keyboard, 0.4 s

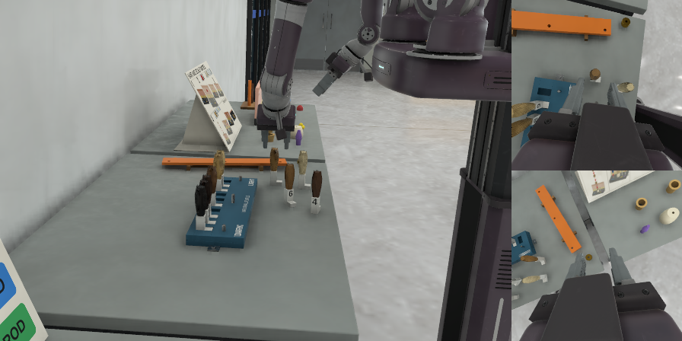R 208 238 1662, -59 79 20, 32 0 95, 46. L 64 341 1377, 5 81 59, 100 -1 -8, 46. Base. Camera 474, 1 29 96, 100 -3 0

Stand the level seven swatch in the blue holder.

L> a2 f36 w31 q1
